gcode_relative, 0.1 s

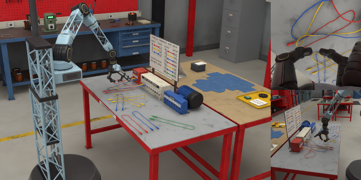R 641 270 96, 12 -7 -99, 80 -58 14, 20, tips 0 -23 158, 30 123 158, 0 20 160, -30 124 157. Camera -655 -2411 1222, 45 81 -38, 87 -49 0

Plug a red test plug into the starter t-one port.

G91 G1 X-11.2 Y6.1 Z-0.5 A0.2 B0.1 C-8.7 S19.4
